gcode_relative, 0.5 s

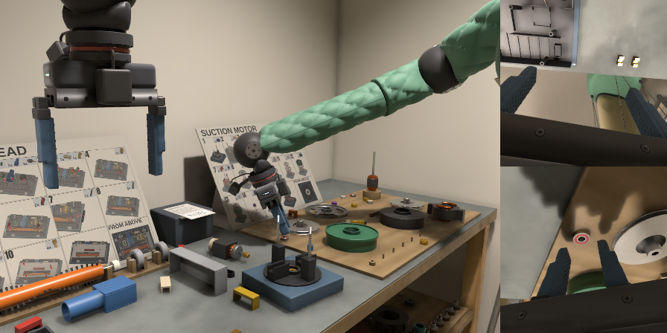R 720 -121 862, -28 -29 -91, 72 -70 0, 35. L 456 407 1107, 0 0 -100, 0 -100 0, 110. Base. Camera -29 580 1204, 77 -61 -18, -62 -79 1

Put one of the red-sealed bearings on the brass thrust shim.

T1 G91 G1 X0.1 Y-0.3 Z-10.7 A0.0 B0.2 C-0.1 S0.0
